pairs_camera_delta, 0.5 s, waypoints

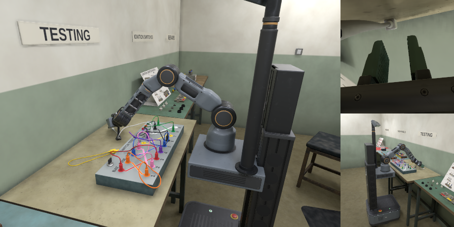R -346 62 1248, -51 20 83, -82 18 -55, 29. Base. Camera 532, 2 -94 -34

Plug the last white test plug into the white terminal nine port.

position x=+2 y=+19 z=+7 rotation rx=-0.4 ry=-0.6 rz=-0.5 | base forward=+0 left=+0 turn_left=+0.0
